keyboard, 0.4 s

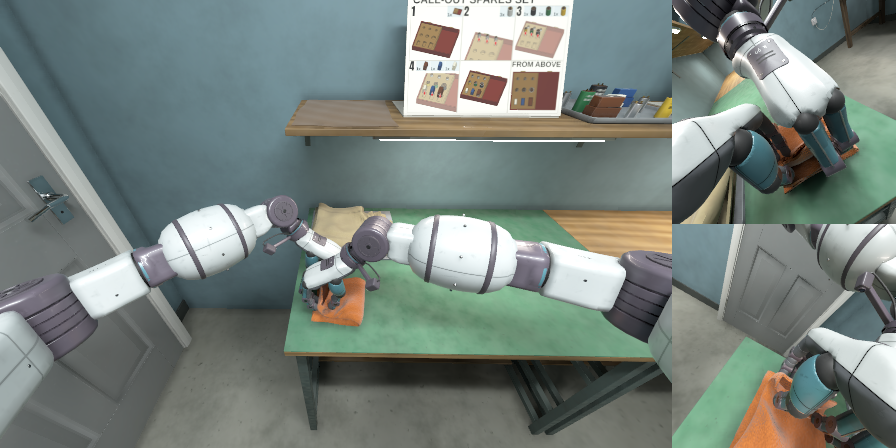R -34 580 413, 0 100 1, -100 0 10, 24, tips 21 36 153, 30 80 155, 6 80 154. L -25 580 498, 5 100 0, -99 4 11, 19, tips 21 -39 153, 30 -77 154, 5 -78 154. Base. Head 0 37. Camera 1403, 0 60 80, 100 0 0

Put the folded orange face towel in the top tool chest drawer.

R> a5 f1 w1 z16 thumb 0 -8 0 index 0 9 0 middle 0 10 0 L> a7 w1 z14 thumb 0 9 0 index 0 -8 0 middle 0 -8 0
